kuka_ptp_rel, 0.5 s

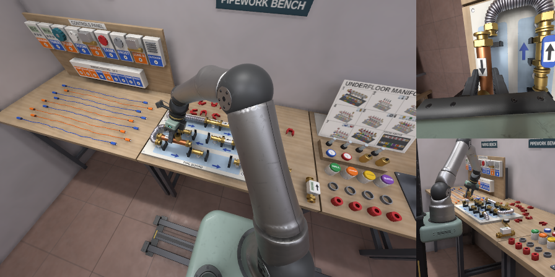R joints -37 40 11 91 18 55 127, 375 452 116, -31 22 -93, 95 0 -31, 25. Torso joints 526. Base. Camera 3 170 709, 57 16 -81, 27 -96 0

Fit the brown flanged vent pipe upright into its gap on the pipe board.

PTP_REL {A1 -0.24, A2 2.50, A3 0.26, A4 -0.28, A5 -2.24, A6 -1.27, A7 1.62}
GRIP(0.2)
